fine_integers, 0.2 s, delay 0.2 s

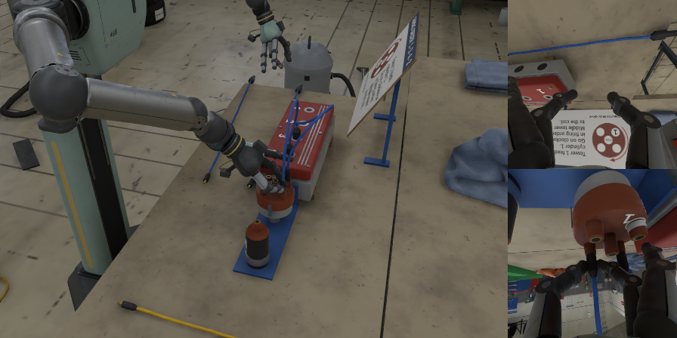R 644 -210 952, 70 17 -69, -17 98 6, 9, tips 0 -14 143, 23 78 145, 0 12 146, -23 86 142. L 490 420 1005, 47 -10 -88, 22 98 0, 45, tips 0 32 145, 23 -103 129, 0 -31 146, -23 -102 129. Base. Camera 865 -1123 1682, -25 77 -59, 95 30 -1
64350,-21015,95213,-1745,23382,1621,903,0,-1449,14331,2303,7846,14522,0,1224,14618,-2303,8624,14173,48988,41964,100454,2952,26291,-712,4520,0,3229,14488,2303,-10275,12885,0,-3061,14648,-2303,-10230,12941,0,0,0

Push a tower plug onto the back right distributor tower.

63505,-21239,96076,-1746,23380,1610,1216,0,-1697,14247,2303,7836,14529,0,1458,14563,-2303,8681,14140,49054,42000,100356,2949,26298,-717,4517,0,3268,14494,2303,-10297,12860,0,-3071,14642,-2303,-10155,12988,-5,-4,-2
